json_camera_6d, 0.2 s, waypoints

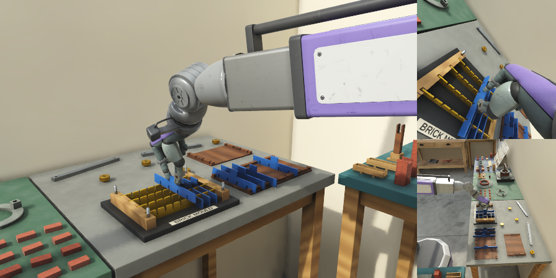R -74 78 746, 16 90 40, -64 -21 74, 2, tips 16 32 122, 16 66 123, 7 32 70, -8 29 64, -17 30 57. Base. Camera 337, -1 -96 -27
{"arm": {"position": [-0.074, 0.078, 0.746], "rotation": [-0.748, 0.375, -0.548, -0.644, -0.206, 0.737], "gripper": 0.002, "thumb": [0.016, 0.032, 0.122], "index": [0.016, 0.066, 0.123], "middle": [0.007, 0.032, 0.070], "ring": [-0.008, 0.029, 0.064], "little": [-0.017, 0.030, 0.057]}, "base": [0.000, 0.000, 0.000]}

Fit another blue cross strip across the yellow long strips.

{"arm": {"position": [-0.074, 0.084, 0.747], "rotation": [-0.748, 0.375, -0.548, -0.644, -0.206, 0.737], "gripper": 0.000, "thumb": [0.017, 0.047, 0.117], "index": [0.017, 0.052, 0.120], "middle": [0.007, 0.032, 0.070], "ring": [-0.008, 0.029, 0.063], "little": [-0.016, 0.031, 0.058]}, "base": [0.000, 0.000, 0.000]}
